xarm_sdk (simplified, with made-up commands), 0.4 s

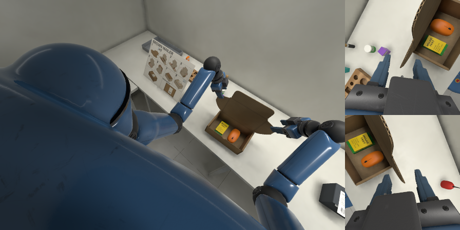R 643 -165 238, 35 35 -87, 92 -31 24, 52. L 644 159 238, 35 -36 -87, -92 -31 -24, 51. Base. Camera 80 44 841, 37 33 -87, 66 -75 0
right.set_servo_cartesian([642.8, -165.2, 238.0, 164.5, -25.6, 78.2])
right.set_gripper_position(468)
left.set_servo_cartesian([643.5, 158.9, 237.6, -164.5, -25.8, -78.4])
left.set_gripper_position(460)
base.move(0.0, 0.0, 0.0)

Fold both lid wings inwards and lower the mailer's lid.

right.set_servo_cartesian([643.2, -148.6, 197.1, 171.5, -24.5, 75.3])
right.set_gripper_position(126)
left.set_servo_cartesian([644.6, 141.7, 197.0, -171.4, -24.1, -75.5])
left.set_gripper_position(110)
base.move(0.0, -0.1, 0.0)
